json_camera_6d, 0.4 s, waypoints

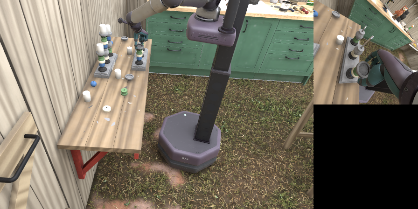R -117 -397 1484, -6 78 63, 42 -55 72, 43, tips 15 7 124, 15 86 126, 7 43 72, -10 39 62, -22 40 55. Base. Camera 1625, 6 -77 -64
{"arm": {"position": [-0.117, -0.397, 1.484], "rotation": [-0.905, -0.308, 0.295, 0.422, -0.551, 0.720], "gripper": 0.043, "thumb": [0.015, 0.007, 0.124], "index": [0.015, 0.086, 0.126], "middle": [0.007, 0.043, 0.072], "ring": [-0.010, 0.039, 0.062], "little": [-0.022, 0.040, 0.055]}, "base": [0.000, 0.000, 0.000]}

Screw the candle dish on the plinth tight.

{"arm": {"position": [-0.116, -0.398, 1.486], "rotation": [-0.845, 0.306, -0.440, -0.533, -0.564, 0.631], "gripper": 0.043, "thumb": [0.015, 0.006, 0.124], "index": [0.016, 0.087, 0.125], "middle": [0.007, 0.043, 0.073], "ring": [-0.010, 0.040, 0.065], "little": [-0.022, 0.040, 0.059]}, "base": [0.000, 0.000, 0.000]}
